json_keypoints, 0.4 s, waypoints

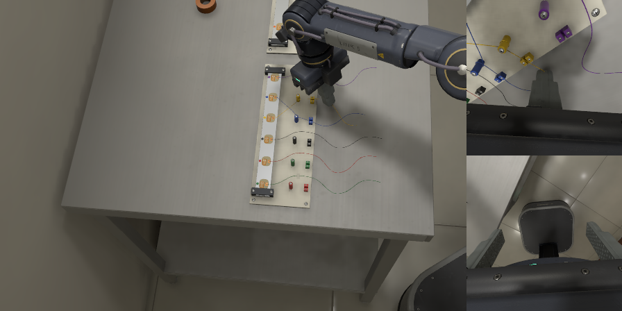R 445 -12 1065, 0 0 -100, 0 -100 0, 110. L 577 252 869, -29 -6 -95, 19 -98 0, 0. Camera 98 609 1898, 41 -11 -90, -48 -87 -12
{"right": {"points": [445.7, -11.5, 1185.2, 445.5, 53.3, 1065.1, 445.4, -76.7, 1065.3]}, "left": {"points": [612.6, 259.1, 983.5, 579.3, 242.4, 869.0, 575.5, 262.0, 869.0]}}

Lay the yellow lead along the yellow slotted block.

{"right": {"points": [445.8, -11.9, 1185.1, 445.7, 53.0, 1065.0, 445.7, -77.0, 1065.1]}, "left": {"points": [612.3, 259.6, 978.6, 578.9, 242.7, 864.2, 575.2, 262.4, 864.1]}}
